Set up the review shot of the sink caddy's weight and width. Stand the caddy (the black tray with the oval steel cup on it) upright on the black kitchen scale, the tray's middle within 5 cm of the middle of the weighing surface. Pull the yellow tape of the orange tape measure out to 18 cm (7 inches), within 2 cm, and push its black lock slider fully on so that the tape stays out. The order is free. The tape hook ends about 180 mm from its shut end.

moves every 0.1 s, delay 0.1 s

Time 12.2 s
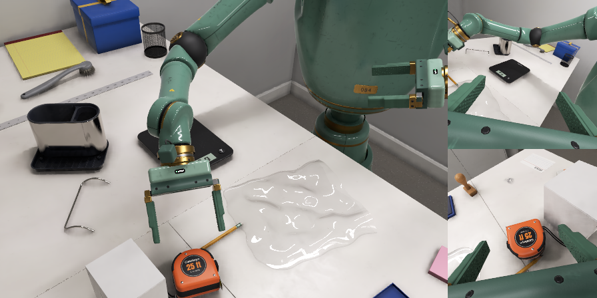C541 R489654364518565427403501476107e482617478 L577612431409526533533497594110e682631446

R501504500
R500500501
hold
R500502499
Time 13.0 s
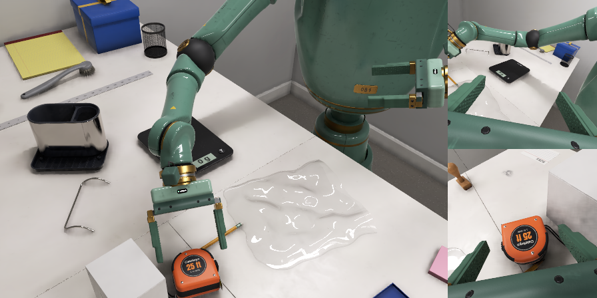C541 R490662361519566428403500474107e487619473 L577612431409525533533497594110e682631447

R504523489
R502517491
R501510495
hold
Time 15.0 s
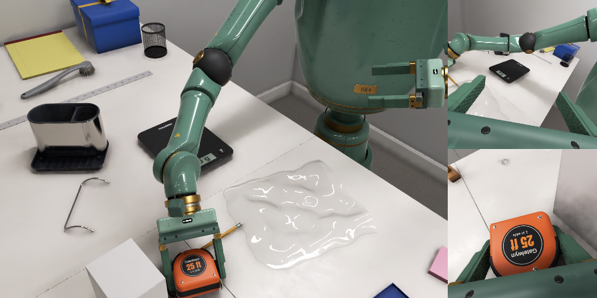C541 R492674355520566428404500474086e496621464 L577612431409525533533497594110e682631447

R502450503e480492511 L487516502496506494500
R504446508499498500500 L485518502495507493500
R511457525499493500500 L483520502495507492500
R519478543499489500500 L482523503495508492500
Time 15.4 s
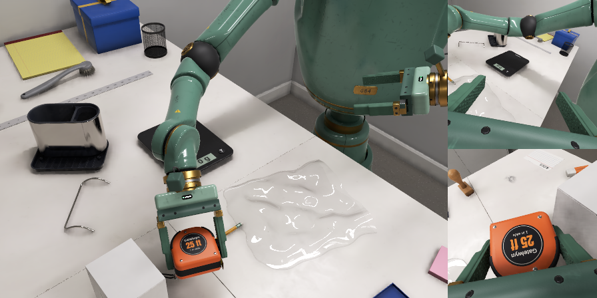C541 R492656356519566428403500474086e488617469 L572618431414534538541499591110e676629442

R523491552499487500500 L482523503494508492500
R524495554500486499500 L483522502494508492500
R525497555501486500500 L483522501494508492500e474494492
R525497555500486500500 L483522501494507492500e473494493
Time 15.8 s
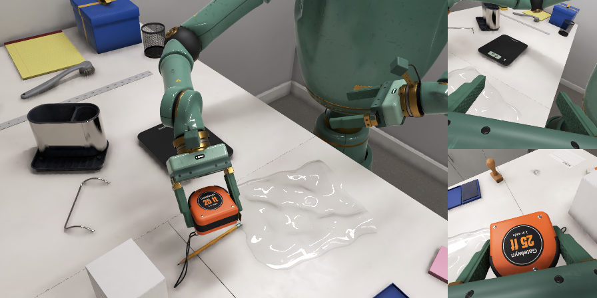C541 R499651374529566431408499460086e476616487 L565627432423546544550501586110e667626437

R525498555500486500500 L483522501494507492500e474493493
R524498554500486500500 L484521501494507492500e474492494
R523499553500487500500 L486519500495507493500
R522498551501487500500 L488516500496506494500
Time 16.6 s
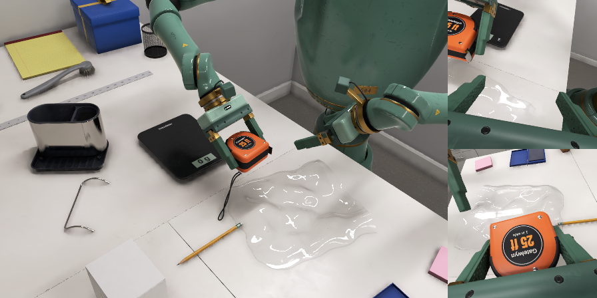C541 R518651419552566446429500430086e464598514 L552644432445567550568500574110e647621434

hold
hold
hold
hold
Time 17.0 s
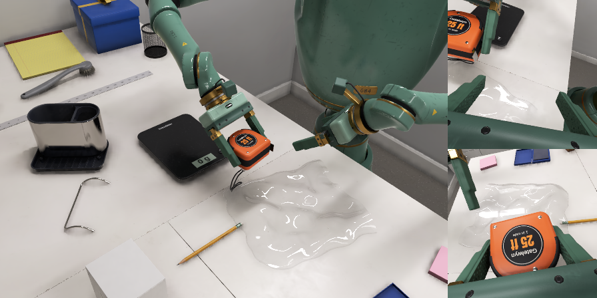C541 R519651420554566448430501429086e464598515 L552644432446567550568500574110e647620434

hold
R501498501
hold
hold
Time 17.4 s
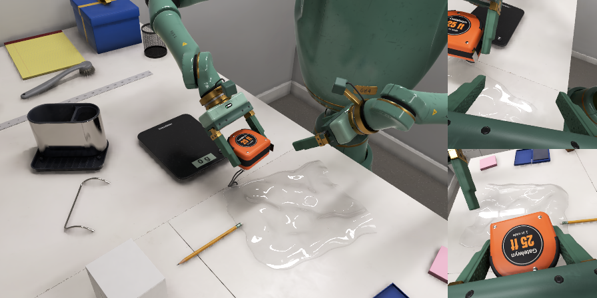C541 R519651420554566447430501429086e464598515 L552644432445567550568500574110e647620434

hold
hold
R505507509
R510517519
R514523526
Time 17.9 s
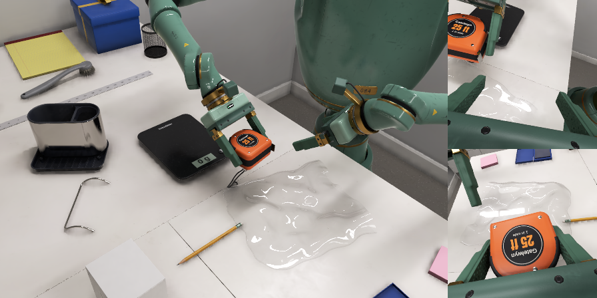C541 R520653422554566447430500429086e464597515 L552644432445567550568500574110e647620434

R515525527
R514525525
R512524523
R510523520
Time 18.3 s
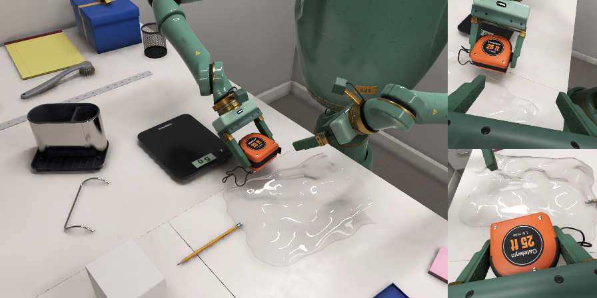C541 R526664433554566447430500429086e464598520 L552644432445567550568500574110e647620434

R507521515
R504517509
R502511504
R501505501
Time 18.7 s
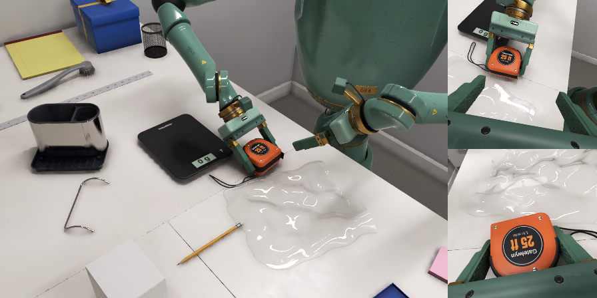C541 R529673439554566447430500429086e467603524 L552644432445567550568500574110e647620434

R500502500500500501524
hold
hold
hold
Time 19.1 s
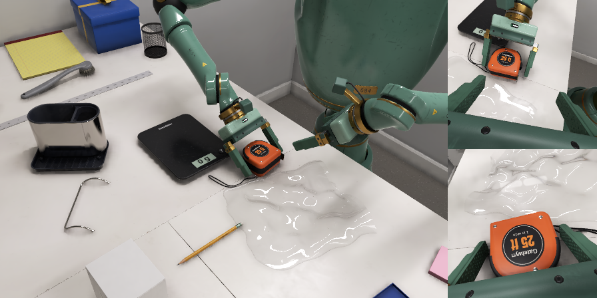C541 R529674439553566447430500429110e467605524 L552644432445567550568500574110e647620434

R500500501
hold
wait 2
R502499500500492501500 L496510504500500500471
R503499500501483502500e496496484 L491520509500500500460
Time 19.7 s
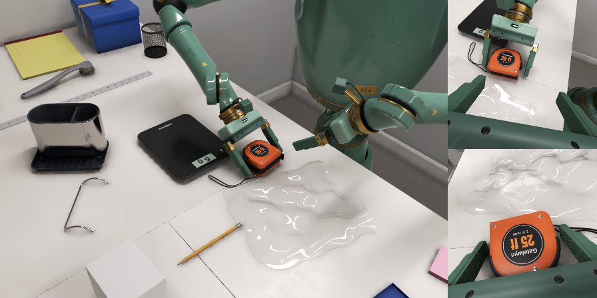C541 R529674439554566448431500428110e467605524 L551645432445567550568500574110e647620434

R501498500501479502500 L488526511500500500460
R503497501501478502500 L487528512500500500460
R503497501501479502500 L489524511500499500461
R502498501501482502500 L492518508
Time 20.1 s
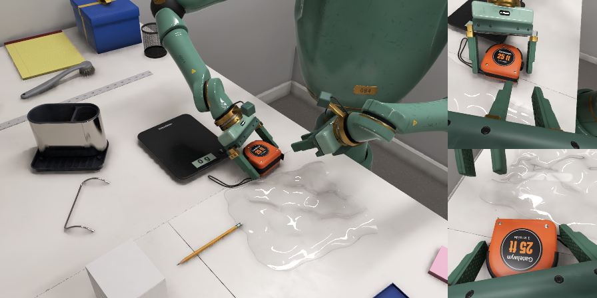C541 R531674439565569468457500410110e467605517 L546656437446567550568500574021e643625438

R501498501501489501500 L496509504
hold
R500500501500500500500
hold
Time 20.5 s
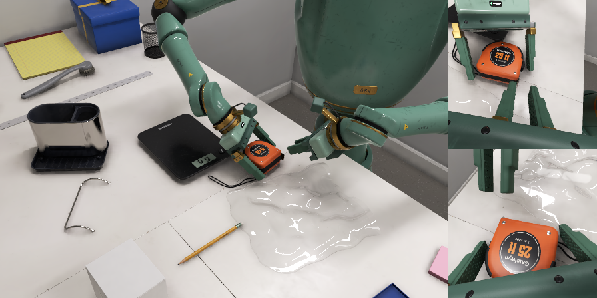C541 R531673439568570478469500405110e467607514 L545660439445567550567500574020e641627441

L500500500
hold
hold
R500499500 L497513502500501500500
R500499500500501500496 L494527503500502500500
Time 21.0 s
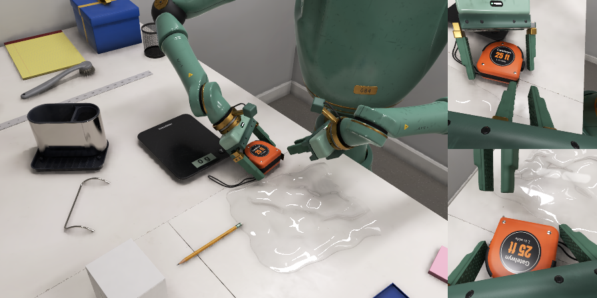C541 R531673439568570478469500405110e467607514 L544660438445567550567500574020e641627441

R500498500 L493526504500502500500
R500498500500501500500 L493518504499502500500
L494511504
R500499500500501500500 L495507505
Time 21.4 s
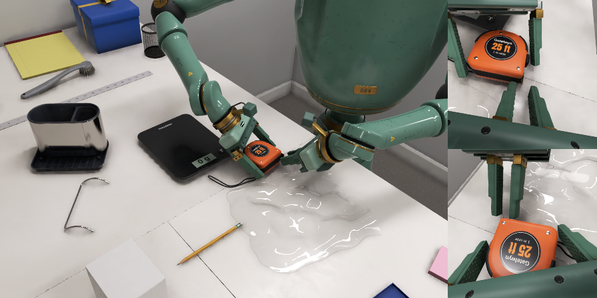C541 R531673439568570477468500405106e467607514 L541671440447568551570500572020e636629444

L497503504
R501499501 L498501502
L499500501
hold
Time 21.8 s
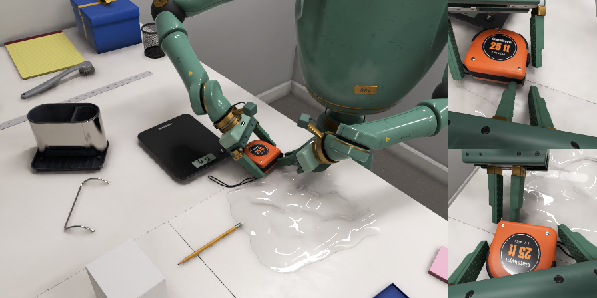C541 R531673439568570476467500406106e467606514 L540672441447568551570501572020e634629445

L500499501500500500480
hold
hold
hold
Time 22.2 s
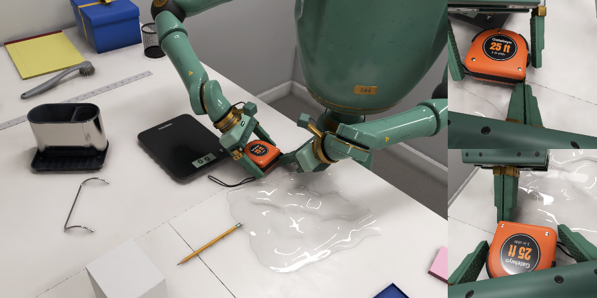C541 R531673439568570476467500406106e467606514 L540672441447568551570500572000e634629445

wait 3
L501500500500500500500
L501499501
hold
hold
L500499500
hold
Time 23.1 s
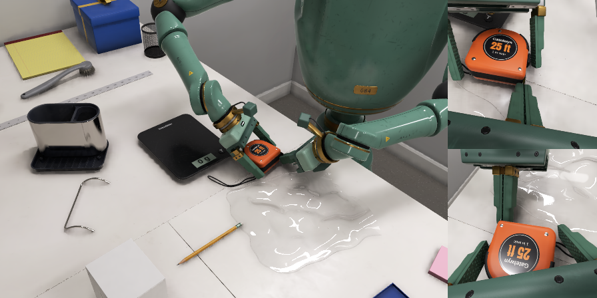C541 R531673439568570476467500406106e467606514 L540672441447568551569500572000e634629445

hold
L506499507
L513499514
R500499500499500500497 L520499521
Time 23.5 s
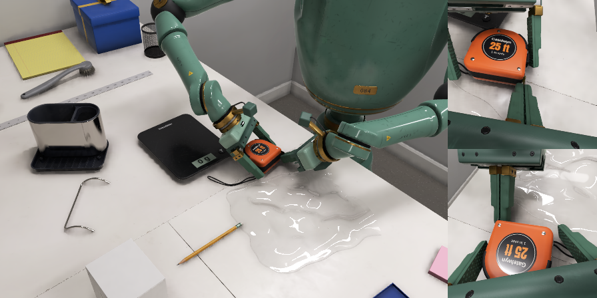C541 R531673439568569477467501406106e467606514 L542672443447568551569500572000e635630445

L525499526e531517508
L528499528e533516510
L529500530e534514511
L529500530
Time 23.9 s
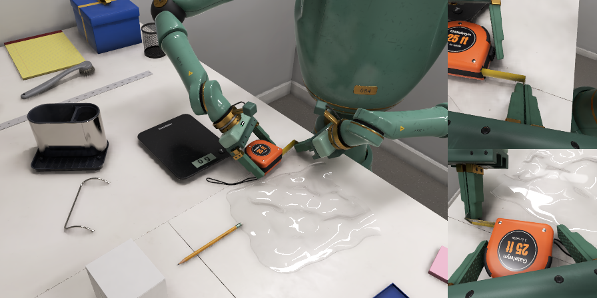C541 R531673439568569476467500406104e467606514 L552672454446568550569501573000e649637449

L529500531
L529499531
L528500530
L525500527
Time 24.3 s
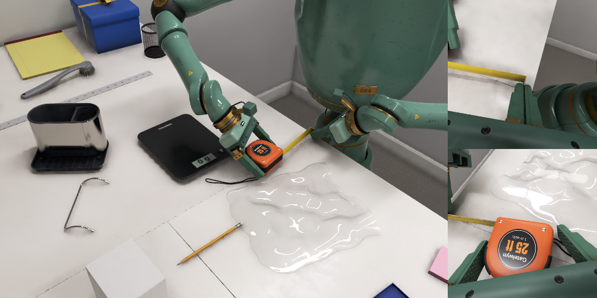C541 R531673439568569476467500406104e467606514 L565672467446568550569501573000e663641453

L519500521
L511500512
hold
L501499501
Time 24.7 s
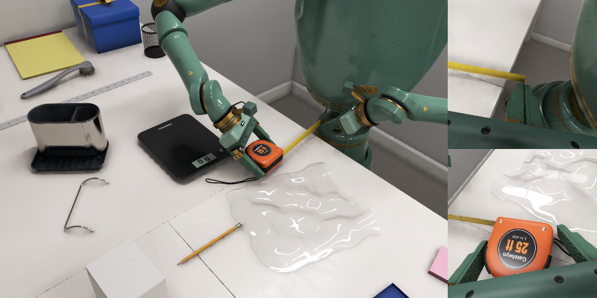C541 R531673439568569476467500406104e467606514 L572672474447568551569501572000e672642458

hold
R500500500500500500496
hold
R500500500500500501496
hold
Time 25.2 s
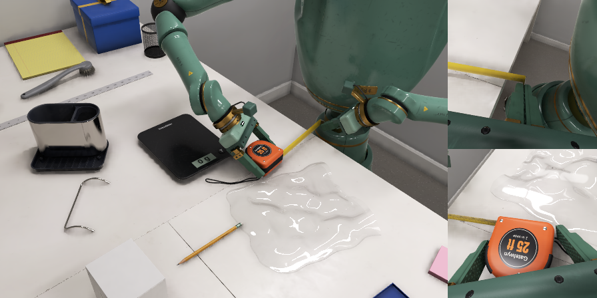C541 R531673439568569476467500406100e467606514 L572672475447568551569500572000e672642457

R500499500500500500496
hold
R500499500500500500496
hold
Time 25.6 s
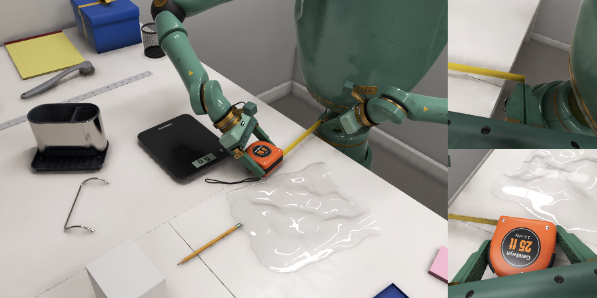C541 R531673439568569476467500406094e467606514 L572672474447568551569500572000e672642457

R500499500500501500496
R501499499500503500505
R501499499500505500500
R502499500500506500500
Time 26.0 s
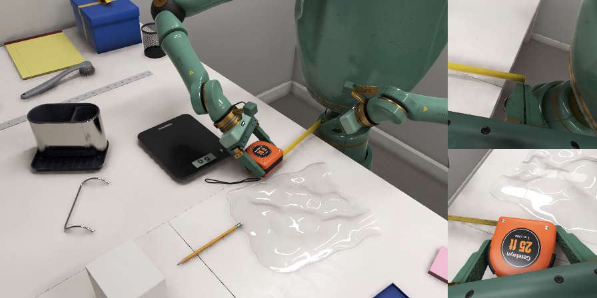C541 R531673439567570475465500406093e467606515 L572672474447568551569500572000e672642457

R502500500500507500505
R503500500500507500500
R503500500500507500505 L500500500
R503499500500506499500
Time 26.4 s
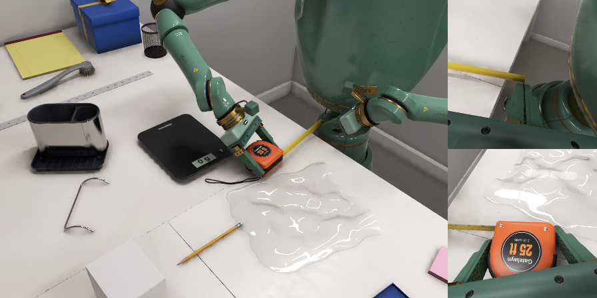C541 R532673439565570469456500410090e467605516 L572672475447568551569500572000e672642457

R502499500500504499500
R502499500500502500505
R502500501499501500500
hold
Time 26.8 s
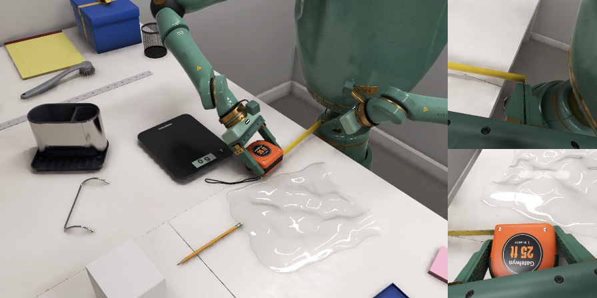C541 R532673438562570464450500413089e467605517 L572672475447568551570500572000e672642457

R501500501
hold
hold
R501500501500500500490 L499499500500499500516
hold
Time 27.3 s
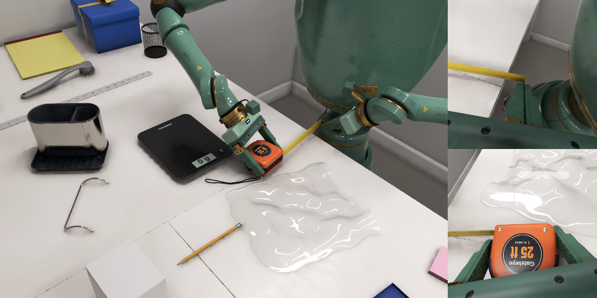C541 R532673438562570464449500414089e467605517 L572672475447568551570500572000e672642457

hold
hold
L502498499
L508492493
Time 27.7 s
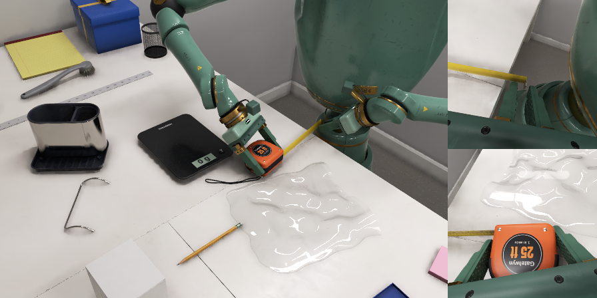C541 R532673438562570464449500414089e467605517 L572672475447568551569500572016e672642457

L515483486
L519473482e516487486
L520466482500501500500e516483483
L516469486
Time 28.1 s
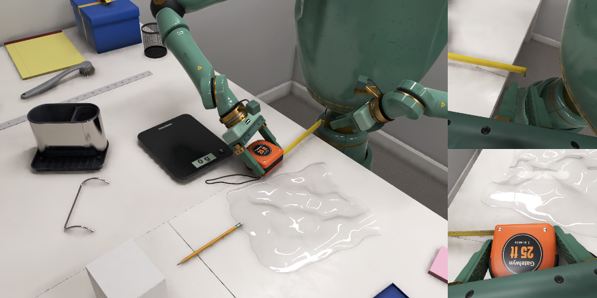C541 R533673438562570464449500414089e467605517 L578663468447568551569500572016e677639453

L512475489
L507486494
hold
hold
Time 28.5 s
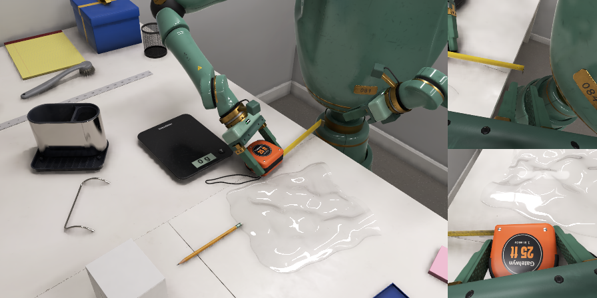C541 R533673438562570464449500414089e467605517 L583654464447568551569500572016e682632448

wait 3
R500500500
hold
hold
R500484500
R501467500
R501453499
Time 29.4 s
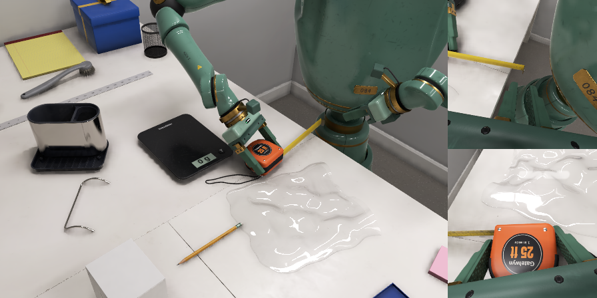C541 R532670438562570464449500414089e466603517 L582654464447568551570500572016e681632447

R498449495
R486461480500506500500
R475478463500513499500
R468491454499517499500
